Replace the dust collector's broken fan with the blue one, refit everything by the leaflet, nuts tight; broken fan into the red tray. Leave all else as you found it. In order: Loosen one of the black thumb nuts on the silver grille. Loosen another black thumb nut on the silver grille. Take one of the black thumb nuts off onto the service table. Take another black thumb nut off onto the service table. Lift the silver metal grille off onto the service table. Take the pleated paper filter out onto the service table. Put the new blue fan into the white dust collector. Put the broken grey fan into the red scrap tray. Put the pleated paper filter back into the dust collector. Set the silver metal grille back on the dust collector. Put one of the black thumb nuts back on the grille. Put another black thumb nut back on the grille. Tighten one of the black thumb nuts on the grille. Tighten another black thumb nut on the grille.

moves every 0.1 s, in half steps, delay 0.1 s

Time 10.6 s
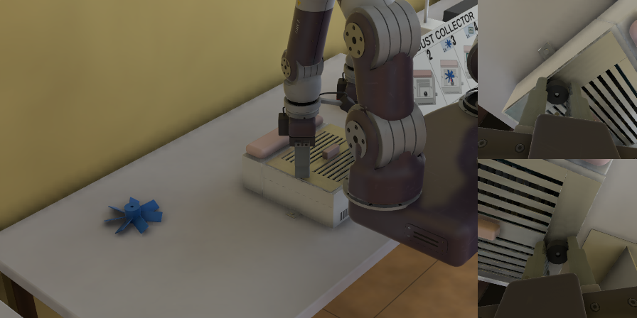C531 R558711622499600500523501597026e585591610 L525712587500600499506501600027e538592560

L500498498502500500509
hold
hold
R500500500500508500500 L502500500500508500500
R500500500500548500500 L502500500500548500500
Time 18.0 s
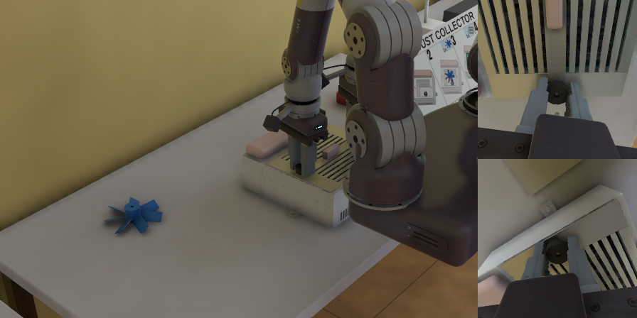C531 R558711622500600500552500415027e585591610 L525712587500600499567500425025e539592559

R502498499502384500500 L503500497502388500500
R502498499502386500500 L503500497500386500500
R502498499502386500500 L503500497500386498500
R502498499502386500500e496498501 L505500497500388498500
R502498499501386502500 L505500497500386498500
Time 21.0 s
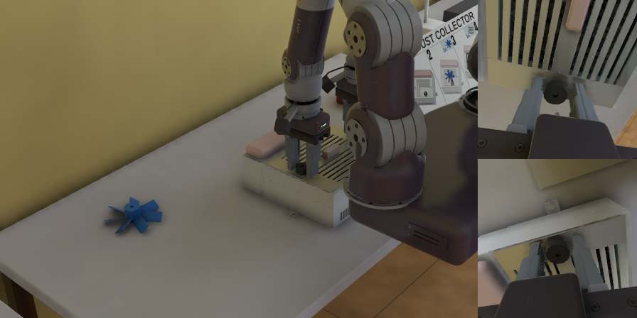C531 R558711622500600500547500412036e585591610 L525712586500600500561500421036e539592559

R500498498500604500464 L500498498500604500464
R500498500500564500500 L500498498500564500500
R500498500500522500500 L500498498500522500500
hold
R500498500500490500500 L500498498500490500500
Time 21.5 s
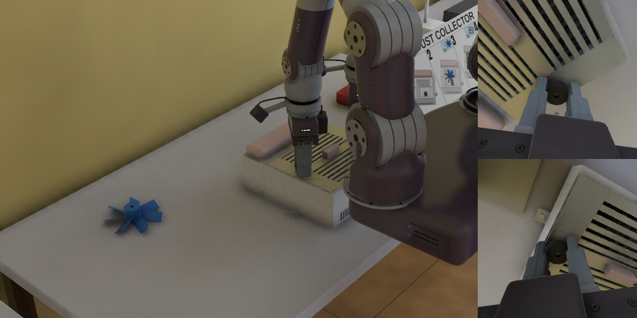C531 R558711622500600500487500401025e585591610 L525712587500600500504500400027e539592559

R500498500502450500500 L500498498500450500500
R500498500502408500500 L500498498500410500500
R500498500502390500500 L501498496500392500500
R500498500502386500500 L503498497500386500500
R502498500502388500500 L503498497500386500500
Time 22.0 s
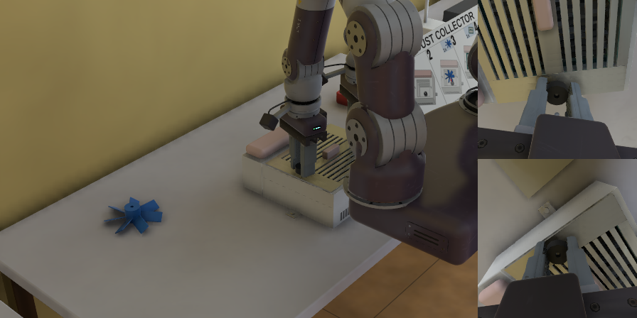C531 R558711622500600499544499410025e585591610 L525712587500600500558500418027e539592559

R502498499502388500500 L503498497500388500500
R502498499502386500500 L503498495500388500500
R502498499501388502500 L503498495502388500500
R502498499503388503500 L503498495502386500500
R502498499503386503500 L505498495500386498500
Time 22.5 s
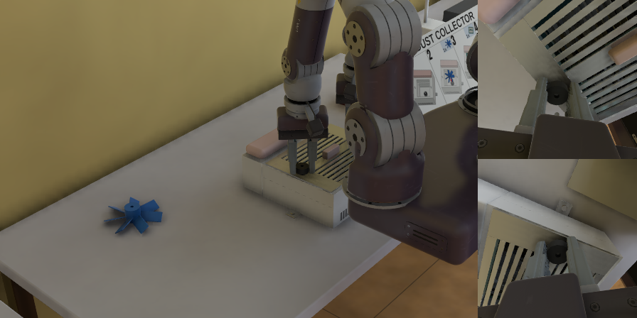C531 R558711622501600499600499496025e585591610 L525712587500600500599500513027e539591559

R502498499501386502500 L505498495500388498500
R504498499502388500500 L505498495500388498500
R504498499502388500500 L505498495500388498500
R504498499502396500500 L507498496500396498500
R504498499502434500500 L507498498500434498500
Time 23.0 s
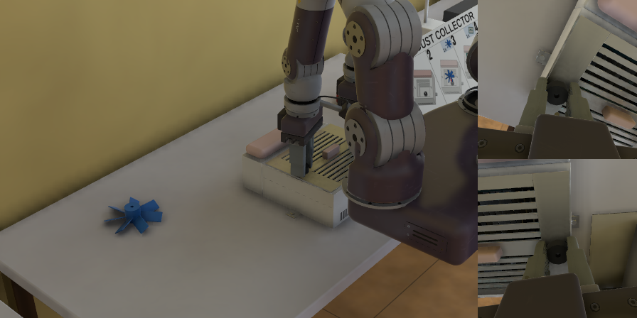C531 R558711622500600500550500587025e585591610 L525712587499600499535501594027e539592559

hold
hold
R506498500500500500500
hold
hold
R506498500500502500511 L507498498502500499510
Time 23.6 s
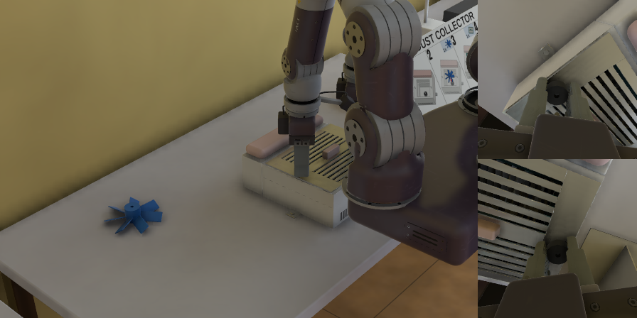C531 R558711622500600500523500597025e585591610 L525712587499600499506501600027e539592559

hold
hold
hold
R498500500500508500500 L500500500500510500500
R498500500500548500500 L500500500500548500500
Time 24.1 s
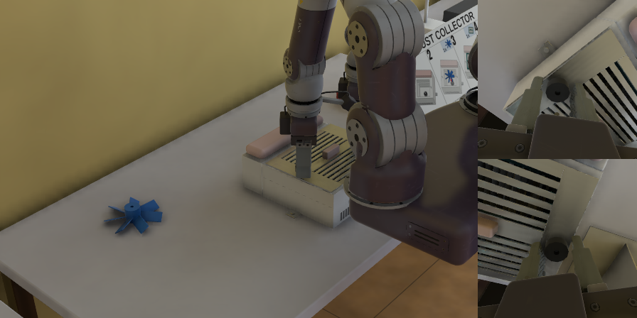C531 R559711622500600500524500597036e585591610 L526712586500600500507500600037e539591559

R500498498500590500500 L500500498500590500500
R502498499500610500500 L502498499500610500500
R502498499500614502500 L502498499500614500500
R500498498500612502500 L500498498500612502500
R500498498498612500500 L500498498500614502500
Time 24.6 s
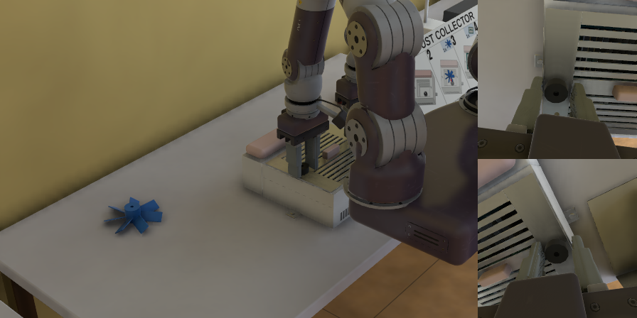C531 R558711622500600500591500542036e585591610 L526712586500600500582500557037e539592559

R500500498498612500500 L502498499500612500500
R502500500500614500500 L500500500500612500500
R502498500500612502500 L500500500500614502500
R500498498500612502500 L502498499500612502500
R500498498500614500500 L502498499500612502500
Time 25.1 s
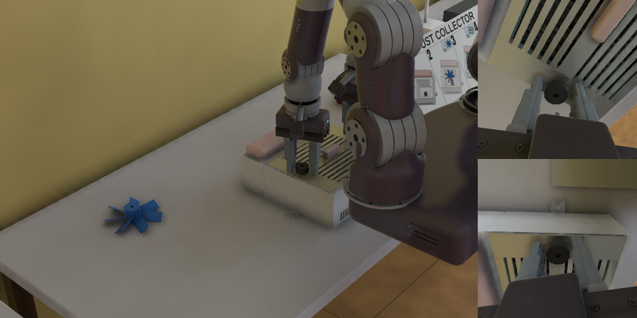C531 R558711622500600500580500440036e585591610 L525712586500600500589500454037e539592559

R502498499500612500500 L500498498500612502500
R502498499498612500500 L500498498500612500500
R500500498498606501464 L500498498500606500464
R500500500500564500500 L500500498500566500500
hold
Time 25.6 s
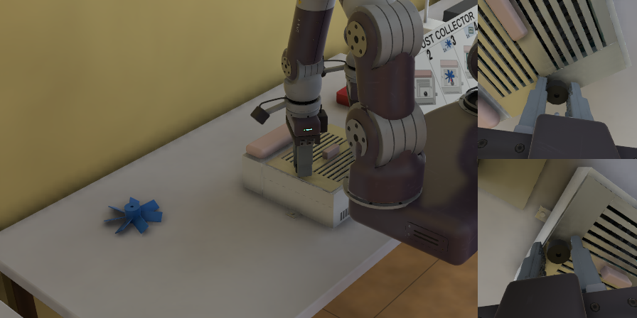C531 R558711622500600499489499401025e585591610 L525712587500600500505500400027e539592559

R500498500502502500500
R500498500502492500500 L502500499500490500500
R500498500502452500500 L502500499500452500500
R500498500502408500500 L502500499500410500500
R500498500502388500500 L503500497500388500500
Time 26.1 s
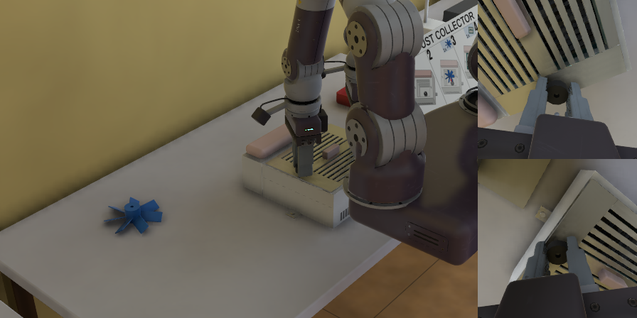C531 R558711622501600499523499403025e585591610 L525712587500600500538500408026e539592559

R500498500501386502500 L503500497500384500500
R500498498501388502500 L503500497500384500500
R500498498501388502500 L503500497500386500500
R500498498501386502500 L503500497500386498500
R500498498501386502500 L503500497500386498500
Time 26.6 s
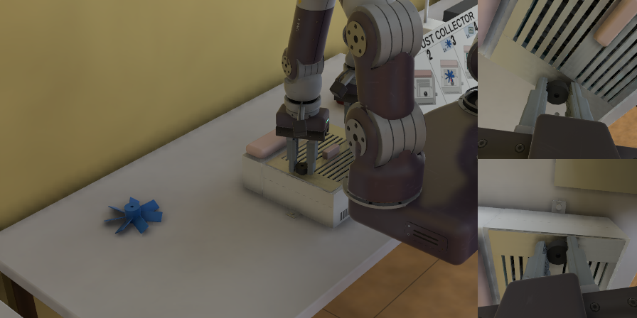C531 R558711622501600499594499465025e585591610 L525712587500600500598500480026e539592559

R503498497501388502500 L503500495500386498500
R503498497501388502500 L505500495500384498500
R503498497502388500500 L505500495500384498500
R505498497500388500500 L505500495500386498500
R505498497500386500500 L505500495500384498500
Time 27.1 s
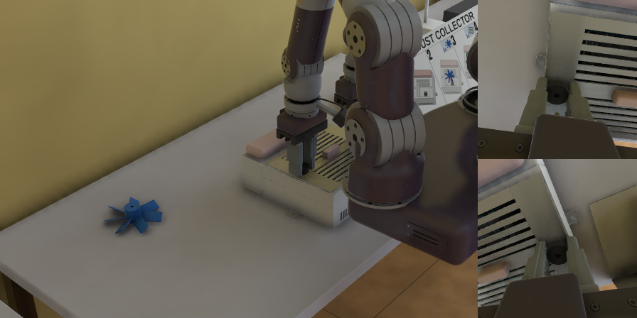C531 R558711622500600500575500566025e585591610 L525712587500600500564501577026e539591559

R505498497502394500500 L505500497500392498500
R506498500502436500500 L507500498500434498500
R506498500500478500500 L507500498502476499500
hold
hold
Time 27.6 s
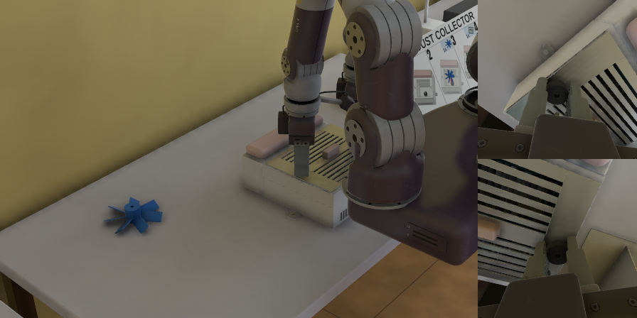C531 R558711622500600500523500597025e585591610 L525712587500600500507500600026e539591559

R506498500500502500511 L507500498500498500510
hold
hold
L500498500500500498500
R500498500500508498500 L498498500500508498500
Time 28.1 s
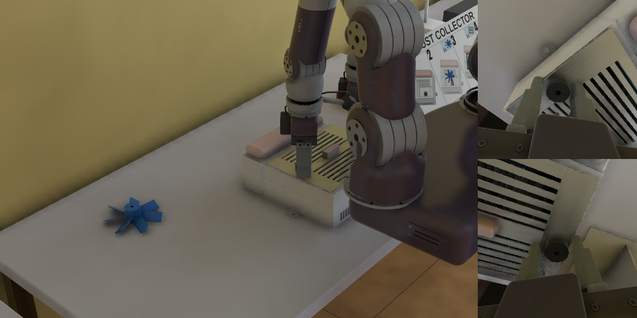C531 R559711622500600500523501597036e586591610 L526712586500600500507500600036e539592559

R500498498500548500500 L500498500500548500500
R500500498500590500500 L502498499500590500500
R502500499500610500500 L502498499500608500500
R502498499500614500500 L500500498500612502500
R500498498500612500500 L500500498500614502500
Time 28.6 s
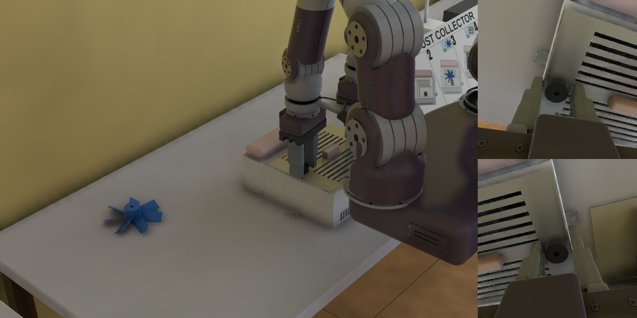C531 R558711622500600500580500561036e585591610 L526712586500600500568500573036e539591559

R500498500498612501500 L502498499500614500500
R500498500498612501500 L500498500500612500500
R502498499500614500500 L500498500500612500500
R500500498500612500500 L502500499500612502500
R500500498500612500500 L502500499500614502500
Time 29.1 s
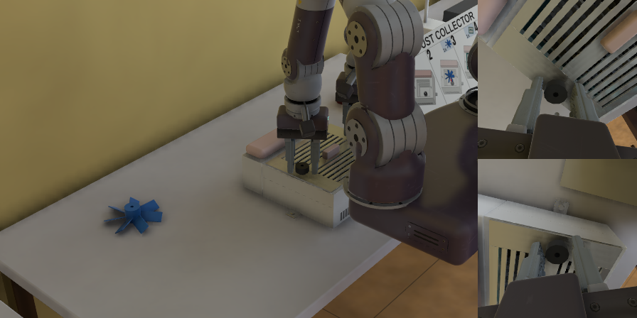C531 R558711622500600500591500458036e585591610 L525712587500600500597500475036e539592559

R502498499500614500500 L500498498500614500500
R500498498500614502500 L500498498500612500500
R500498498500612502500 L500498498500612502500
R502498500498604500464 L500498498500604502464
R502498500500564500500 L502498500500564500500
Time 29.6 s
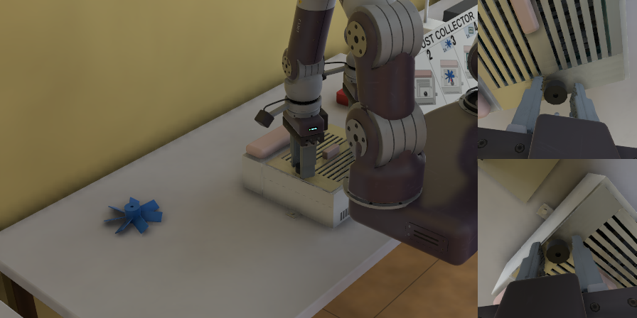C531 R558711622500600500507500400035e585591610 L525712586500600499523500403034e539592559

R500500500502522500500 L503500497500522500500
hold
R500500500500490500500 L503500497500492500500
R500500500500450500500 L502500499500452498500
R500500500502408500500 L502500499500408498500
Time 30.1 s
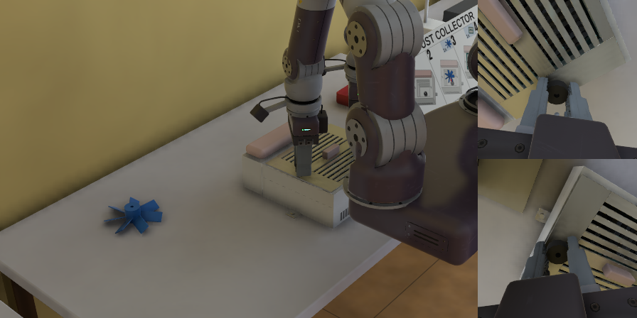C531 R558711622500600500495500400026e585591610 L525712587500600500511500401025e539591559

R500500500502390500500 L503500497500388498500
R500500500502386500500 L503500497500386498500
R500500498502386500500 L503500497500386498500
R500500498502386500500 L503500497500386498500
R500500498502386500500 L503500497502384499500
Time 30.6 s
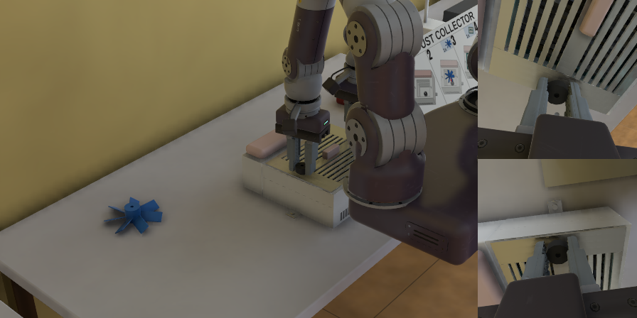C531 R558711622501600500583499445026e585591610 L525712587500600499591500459025e539591559

R502500499501386502500 L503500497502384499500
R503500497501386502500 L505500497500386498500
R503500497502386500500 L505500497500386498500
R503500497500386500500 L505500495500386498500
R505500497500388500500 L505500495502386499500
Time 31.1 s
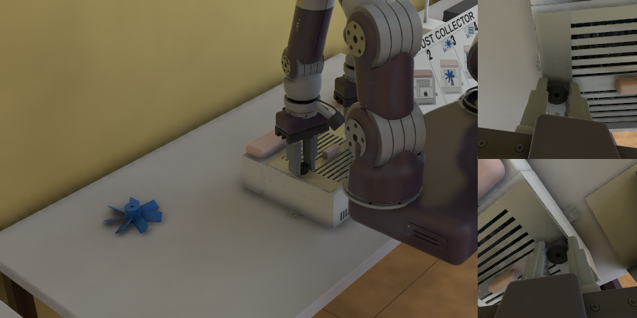C531 R558711622500600500588500548026e586591610 L525712587500600499579501562025e539591559

R505500497502386500500 L505500497502384499500
R505500497502394500500 L505500497500392498500
R506500500500434498500e493498502 L507500498500434498500e498502500
R506500500
hold
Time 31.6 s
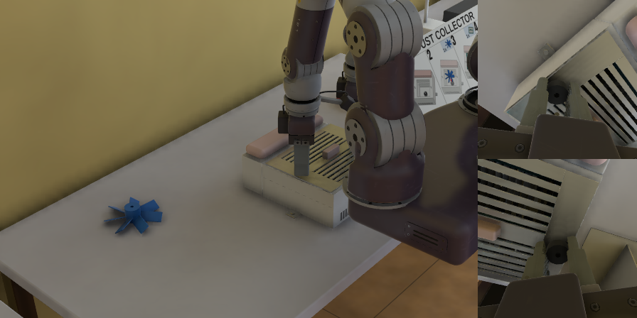C531 R558711622500600500523500597026e585591610 L525711587500600499508501600025e539591559

L507500498500498498500
hold
R506500500500500500510 L507500498502498499511
hold
hold
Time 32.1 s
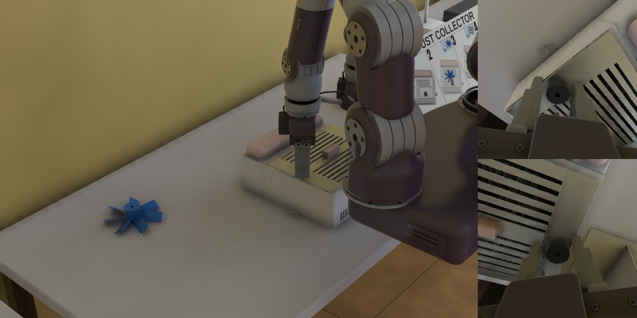C531 R558711622499600499523501597036e585591610 L525712586500600500507500600036e539591559

L500498500500500500500
R500498500500508498500 L498498500500508500500
R500498498500548498500 L500498498500548500500
R500498498500590500500 L502498499500590500500
R502498499500610500500 L502500499500610500500
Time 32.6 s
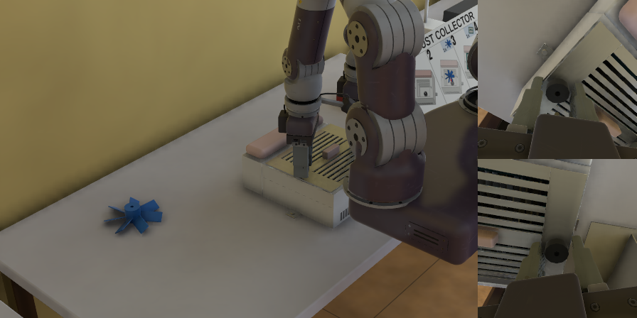C531 R558711622500600500547500588036e585591610 L526712586500600500532500595036e539591559

R502498499500612500500 L502500500500612500500
R500500498500612502500 L500498500500612502500
R500500500500614502500 L500498498500614502500
R502498499498614500500 L502498499500614500500
R500498498498612500500 L500500498500612500500
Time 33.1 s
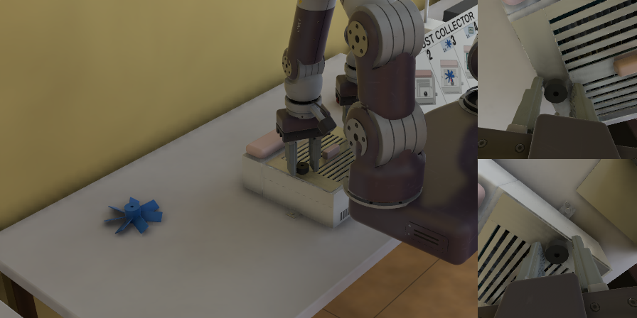C531 R558711622500600500600500500036e585591610 L526712586500600500599500516036e539591559

R500498498500612500500 L500500498500612502500
R500500498500612500500 L500498498500612502500
R502500499500612502500 L502498500500612500500
R502498500500614502500 L502498500500614500500
R500498500500612500500 L500498498500612502500
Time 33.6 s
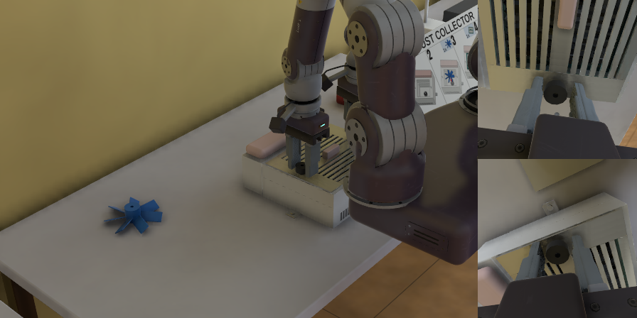C531 R558711622500600500537500407036e585591610 L526712586501600500552499415036e539592559

R500498498500604500464 L500498498500604502464
R500498498500564500500 L500500498500564500500
R502498499500522500500 L503500497500522500500
hold
R500498500500492500500 L502500499500492500500
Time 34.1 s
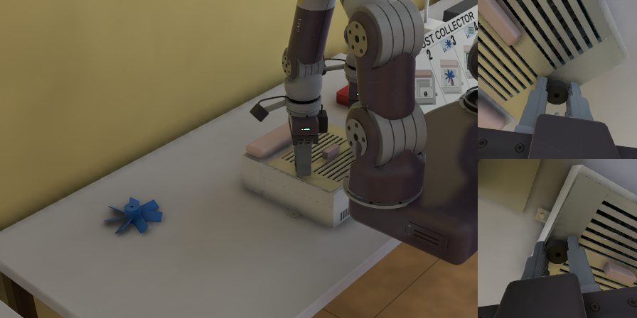C531 R558711622500600500487500401027e585591610 L525711587500600500504500400026e539591559

R500498500500450500500 L502500499500450500500
R500498500500408500500 L502500499500408500500
R500498500502390500500 L503500497500390500500
R500498500502386500500 L503500497500386498500
R502498500502386500500 L503500497502384499500
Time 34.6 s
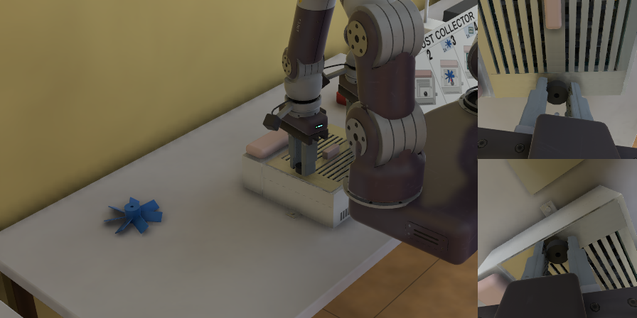C531 R558711622500600500553500415027e585591610 L525711587500600499566500425026e539591559

R502498499502388500500 L503500497500384500500
R502498499502388500500 L503500495500386500500
R502498499502388500500 L503500495500386500500
R502498499502386500500 L503500495500384498500
R502498499502386500500 L505500495500384498500
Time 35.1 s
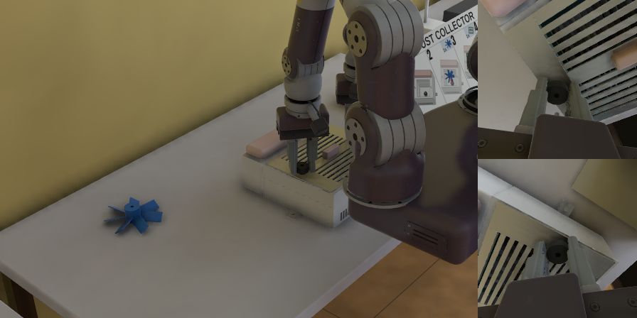C531 R558711622501600500598500518027e585591610 L525711587500600500594500533026e539591558

R502498499501388502500 L505500495500384498500
R504498499501388502500 L505500495500384498500
R504498499502386500500 L505500495500386498500
R504498499502394500500 L507500496500392498500
R504498499502436500500 L507500498500432498500
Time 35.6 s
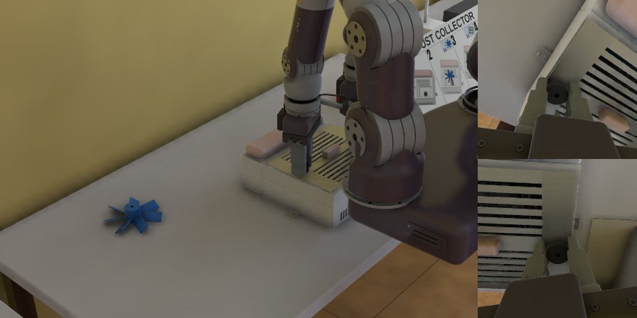C531 R558711622500600500541500591027e585591610 L525711587499600499527501596026e539591559

R504498499500478500500 L507500498
hold
hold
R504498499500500500510 L507500498500498498510
hold
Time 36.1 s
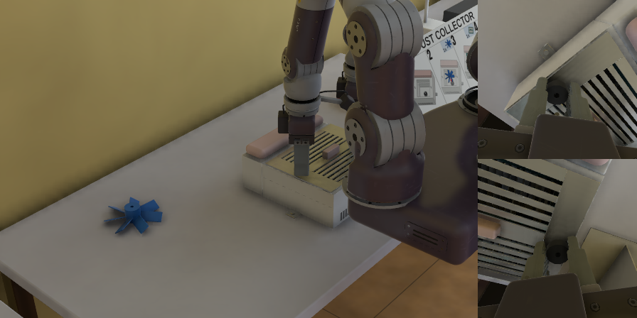C531 R558711622500600500523500597027e585591610 L525711587499600499508501600026e539591559

hold
R502500500
R500500500500510500500 L500498500502506500500
R500498500500550500500 L500498500502548500500
R500498498500590500500 L500498498500592500500
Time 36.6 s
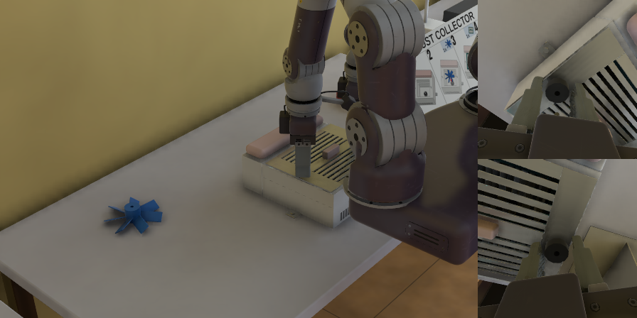C531 R558711622500600500530500595037e585591610 L526711587500600500514500599036e539591559

R502500499500610500500 L500500498500610500500
R502500499500614500500 L502500499500612500500
R500498498500614500500 L502498499500612502500
R500498498498612501500 L500498498500614502500
R502498499498612501500 L500500498500614502500
